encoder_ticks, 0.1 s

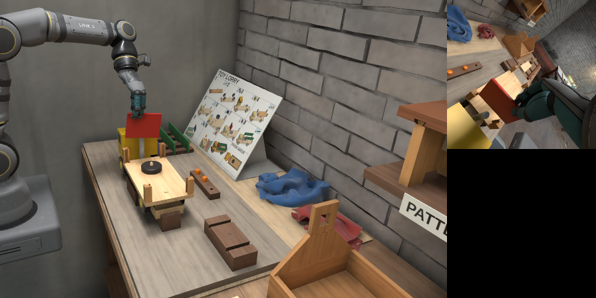R joints -7 3 13 95 -34 97 105, 401 20 243, -10 1 -100, 7 -100 -2, 1, tips 13 32 105, 20 47 106, 5 46 106. Torso joints 472. Camera 147 -914 576, 45 79 -41, 88 -47 6
1969,2086,2201,3134,1663,3147,3245,1,13,32,105,20,47,106,5,46,106,472

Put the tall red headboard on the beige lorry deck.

1970,2087,2199,3154,1664,3132,3259,0,14,44,101,19,41,104,5,40,103,472
